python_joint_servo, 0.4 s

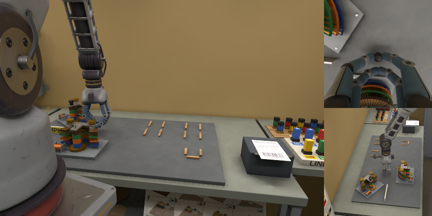R joints -26 48 103 0 30 94, 736 247 57, 0 0 -100, 37 -93 0, 14, tips 18 -14 146, 18 16 146, -18 5 142, -18 -5 142. Torso joints 498. Base. Camera 84 -312 388, 87 38 -31, 40 -92 1
arm.servo_j([-0.457, 0.830, 1.794, 0.001, 0.521, 1.645])
arm.gripper.move(0.014)
arm.move_thumb(0.018, -0.014, 0.146)
arm.move_index(0.018, 0.016, 0.146)
arm.move_middle(-0.018, 0.005, 0.142)
arm.move_ring(-0.018, -0.005, 0.142)
torso.move(0.498)
base.move(0.000, 0.000, 0.000)

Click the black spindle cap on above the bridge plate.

arm.servo_j([-0.483, 0.620, 1.979, 0.008, 0.547, 1.723])
arm.gripper.move(0.000)
arm.move_thumb(0.018, 0.009, 0.133)
arm.move_index(0.018, -0.018, 0.127)
arm.move_middle(-0.018, -0.018, 0.128)
arm.move_ring(-0.018, 0.018, 0.129)
